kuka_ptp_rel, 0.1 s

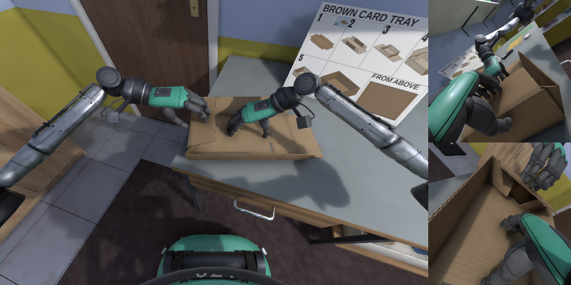R joints 55 47 -49 101 88 -71 -48, 489 -114 795, 1 3 -100, 8 100 3, 96, tips 15 -12 122, 21 106 124, 4 106 125, -13 107 121, -28 104 102. L joints 48 45 -39 101 110 -65 -61, 481 62 865, 1 -46 -89, 0 89 -46, 55, tips 15 -16 124, 21 -84 125, 4 -87 125, -12 -83 122, -27 -85 110. Torso joints 182. Base. Head 0 44. Camera 165 0 1218, 57 0 -82, 0 -100 0

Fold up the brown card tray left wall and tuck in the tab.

R: PTP_REL {A1 0.01, A2 -0.02, A3 0.00, A4 -0.07, A5 0.03, A6 -0.01, A7 -0.05}
R: GRIP(88.4)
L: PTP_REL {A1 0.94, A2 -0.04, A3 -0.85, A4 0.17, A5 -1.38, A6 -0.41, A7 1.27}
L: GRIP(19.6)
L: SET_thumb({thumb_x 0.8, thumb_y -5.7, thumb_z -2.1})
L: SET_index({index_x 0.4, index_y 4.1, index_z -1.0})
L: SET_middle({middle_x -0.1, middle_y 2.9, middle_z -0.6})
L: SET_ring({ring_x 0.0, ring_y 0.9, ring_z 0.0})
L: SET_little({little_x 0.0, little_y 1.1, little_z 0.0})
